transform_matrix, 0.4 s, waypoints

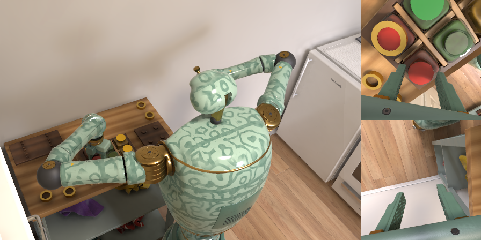R 363 -237 992, 1 1 -100, 0 100 1, 53. L 368 316 953, 0 0 -100, -80 -60 0, 50. Base. Camera -609 646 2238, 56 -42 -71, -51 -85 10
right matrix: -1.000 -0.002 0.006 0.363 -0.002 1.000 0.011 -0.237 -0.006 0.011 -1.000 0.992; gripper: 0.053
left matrix: 0.596 -0.803 0.002 0.368 -0.803 -0.596 -0.003 0.316 0.004 0.001 -1.000 0.953; gripper: 0.050
base: 0.000 0.000 0.000

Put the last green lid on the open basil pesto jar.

left matrix: 0.596 -0.803 0.002 0.365 -0.803 -0.596 -0.003 0.283 0.004 0.000 -1.000 0.981
